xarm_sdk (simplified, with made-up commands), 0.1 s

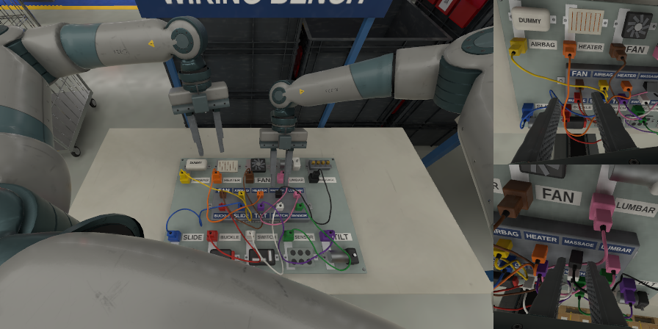R 429 20 88, -53 -18 -83, 32 -95 0, 29. L 407 224 203, -30 -17 -94, 51 -86 0, 45. Base. Head 19 57. Camera 122 25 644, 51 17 -84, 32 -95 0
right.set_servo_cartesian([429.5, 20.4, 88.4, -179.8, 34.0, 18.9])
right.set_gripper_position(192)
left.set_servo_cartesian([407.0, 224.1, 203.4, -179.9, 20.1, 30.9])
left.set_gripper_position(297)
base.move(0.0, 0.0, 0.0)
head.move(18.6, 57.2)

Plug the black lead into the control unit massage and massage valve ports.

right.set_servo_cartesian([418.0, 15.0, 64.6, -179.8, 34.0, 18.9])
left.set_servo_cartesian([407.2, 224.0, 203.4, -179.9, 20.1, 30.9])
base.move(0.0, -0.1, 0.0)
